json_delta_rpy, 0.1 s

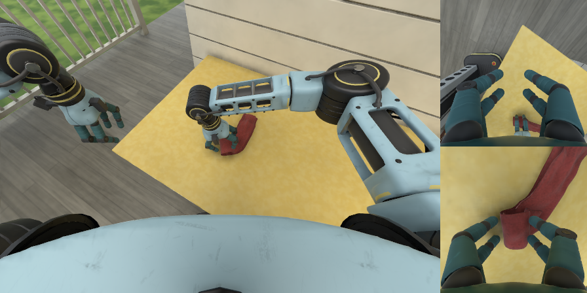R 401 -14 832, 1 -29 -96, 5 -95 29, 48, tips 19 -32 131, 19 32 131, -19 32 131, -19 -32 131. L 362 308 970, 0 0 -100, 100 0 0, 32, tips 18 25 131, 19 -24 131, -19 -24 131, -19 24 131. Base. Head 0 62. Camera 118 2 1343, 47 0 -88, 0 -100 0

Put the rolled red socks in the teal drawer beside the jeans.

{"right": {"position": {"x": -0.3, "y": 0.2, "z": -1.2}, "grip": 0.44}}
